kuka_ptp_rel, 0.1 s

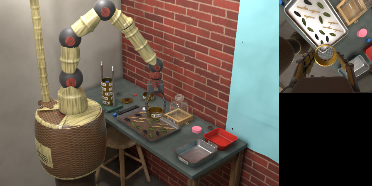R joints 34 3 39 104 -1 33 -81, 417 -261 954, 0 -2 -100, 75 -66 1, 79. Torso joints 260. Base. Camera -989 -1632 2046, 61 65 -45, 73 -68 0

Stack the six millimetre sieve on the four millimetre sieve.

PTP_REL {A1 -3.12, A2 -2.14, A3 -0.47, A4 1.67, A5 -0.02, A6 0.95, A7 3.14}
GRIP(68.0)
